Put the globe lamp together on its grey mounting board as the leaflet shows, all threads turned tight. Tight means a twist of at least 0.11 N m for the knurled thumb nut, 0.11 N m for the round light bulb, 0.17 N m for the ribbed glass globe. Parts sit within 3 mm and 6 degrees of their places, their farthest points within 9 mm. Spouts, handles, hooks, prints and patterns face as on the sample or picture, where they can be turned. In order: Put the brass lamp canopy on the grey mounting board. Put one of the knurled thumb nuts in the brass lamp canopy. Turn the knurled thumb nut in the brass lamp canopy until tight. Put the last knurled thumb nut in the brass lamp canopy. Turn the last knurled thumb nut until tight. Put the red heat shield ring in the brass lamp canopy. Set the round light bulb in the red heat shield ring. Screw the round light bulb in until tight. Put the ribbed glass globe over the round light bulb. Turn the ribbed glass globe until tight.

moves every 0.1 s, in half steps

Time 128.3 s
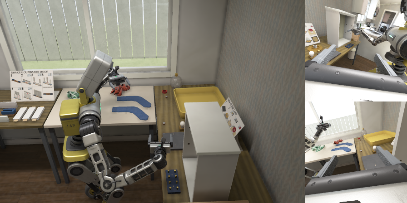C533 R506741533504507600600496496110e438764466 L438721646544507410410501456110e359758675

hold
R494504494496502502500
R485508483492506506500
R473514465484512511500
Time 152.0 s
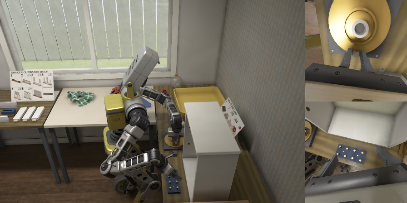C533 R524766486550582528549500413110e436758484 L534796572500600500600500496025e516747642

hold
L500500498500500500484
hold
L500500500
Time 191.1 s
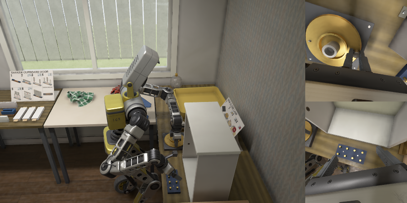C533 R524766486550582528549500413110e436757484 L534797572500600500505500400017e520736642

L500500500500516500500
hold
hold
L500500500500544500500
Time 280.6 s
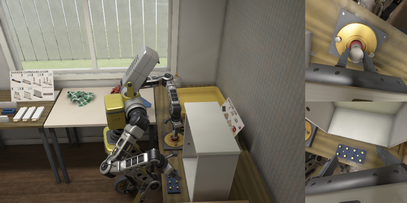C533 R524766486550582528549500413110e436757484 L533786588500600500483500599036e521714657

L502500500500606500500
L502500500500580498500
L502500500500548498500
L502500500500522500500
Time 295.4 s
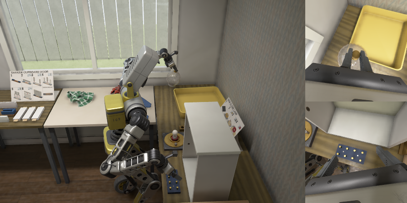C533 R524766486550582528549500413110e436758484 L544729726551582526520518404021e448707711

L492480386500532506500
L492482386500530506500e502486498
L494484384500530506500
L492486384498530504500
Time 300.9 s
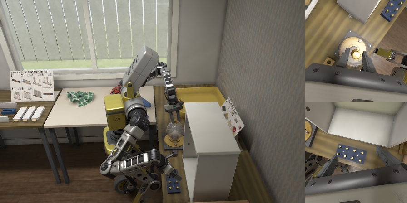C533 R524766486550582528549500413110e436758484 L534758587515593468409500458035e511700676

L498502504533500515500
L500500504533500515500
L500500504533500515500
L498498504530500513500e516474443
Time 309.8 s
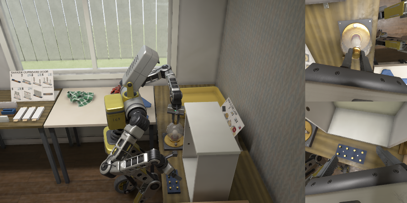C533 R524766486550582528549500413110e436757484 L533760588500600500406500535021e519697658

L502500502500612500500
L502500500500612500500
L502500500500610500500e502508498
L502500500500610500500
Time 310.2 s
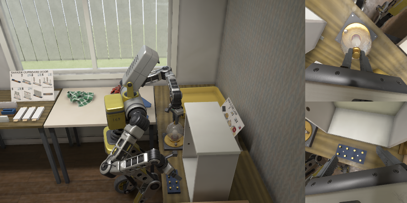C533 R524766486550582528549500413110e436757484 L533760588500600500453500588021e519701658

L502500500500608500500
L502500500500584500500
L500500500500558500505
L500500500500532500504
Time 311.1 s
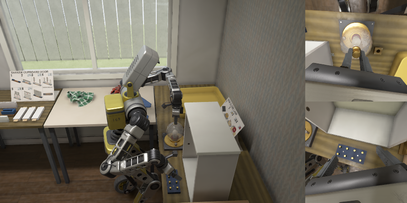C533 R524766486550582528549500413110e436757484 L533760588500600500514500599021e519703658

L498500500500504500529
hold
L500500500500504500500
hold
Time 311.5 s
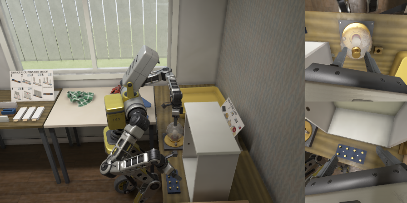C533 R524766486550582528549500413110e436757484 L533760588500600500516500599050e519703658

L500492500
L500480500
L500468510500500498500
L499464526498500494500
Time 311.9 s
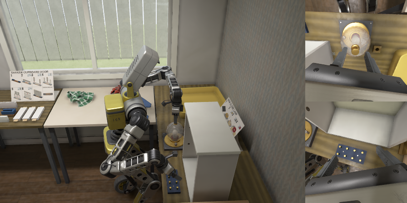C533 R524766486550582528549500413110e436757484 L533755589501600500516500599050e519701659

L496464548494500490500
L495466570489500484500
L493470584487500480500
L493472586489500480500
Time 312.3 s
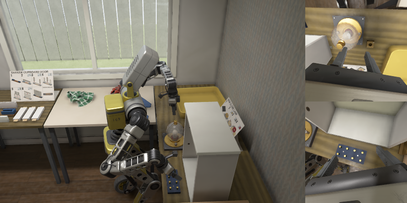C533 R524766486550582528549500413110e436757484 L532748605514599492516506598050e510699676

L495476574491500484500e435498584
L496482556494500488500
L497490534496500492500
L499496514
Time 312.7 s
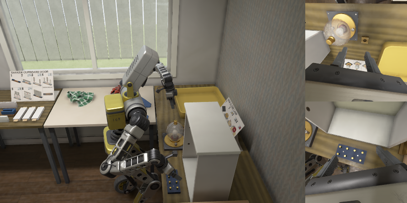C533 R524766486550582528549500413110e436757484 L531745615522597487517509598050e499699690

hold
hold
hold
hold
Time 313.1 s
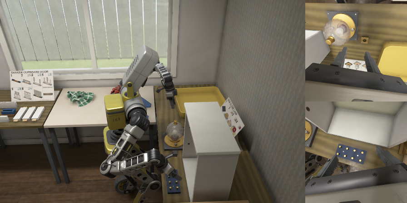C533 R524766486550582528549500413110e436757484 L531745615522597487517509598050e498699691

hold
hold
hold
hold
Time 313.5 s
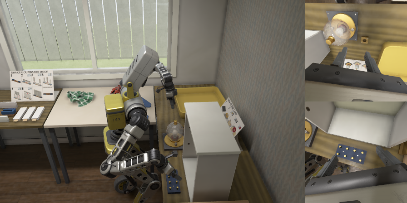C533 R524766486550582528549500413110e436757484 L531745615522597487517509598050e498699691

done
